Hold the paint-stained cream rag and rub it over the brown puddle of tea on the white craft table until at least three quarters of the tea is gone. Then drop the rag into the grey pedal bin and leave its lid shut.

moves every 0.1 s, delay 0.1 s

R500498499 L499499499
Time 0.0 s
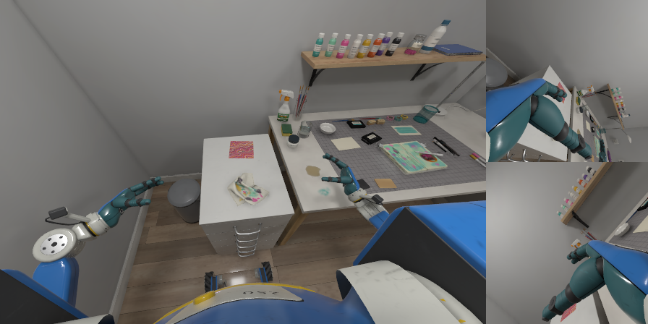C550 R583628350407483534536490593096t515488623i521606624m504606625e613606239 L431607310595486529521457412096t515512623i521394624m504394625e416622197 E491550

E511500
R499499499 E536500
R499499499 L500499499 E568500
E591500
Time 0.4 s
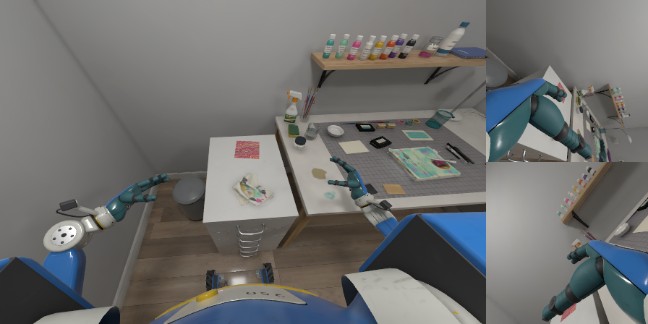C550 R597629339412483545547491588096t515488623i521606624m504606625e614606225 L442607318598486517510457410096t515512623i521394624m504394625e413622208 E498550

E595500
E578500
hold
hold
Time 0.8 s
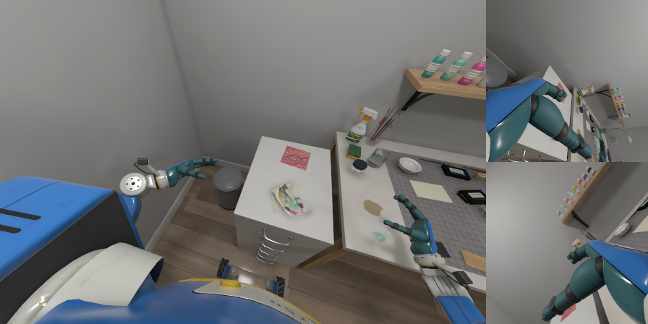C550 R629628299433483572574491566096t515488623i521606624m504606625e605606186 L476607333597486482478457413096t515512623i521394624m504394625e411622239 E519550

hold
hold
hold
hold
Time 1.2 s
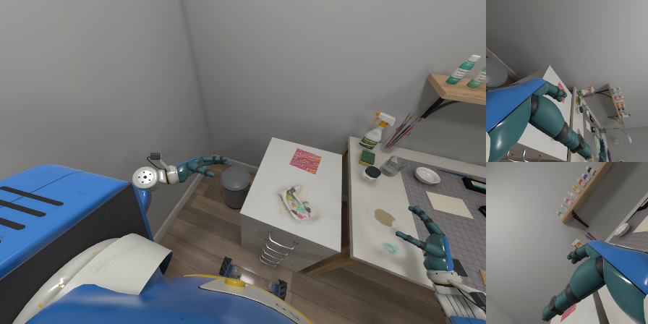C550 R631628296435483574576491565096t515488623i521606624m504606625e604606183 L478607333597486480476457413096t515512623i521394624m504394625e411622241 E520550

hold
B500498498
B498491489
B496479476
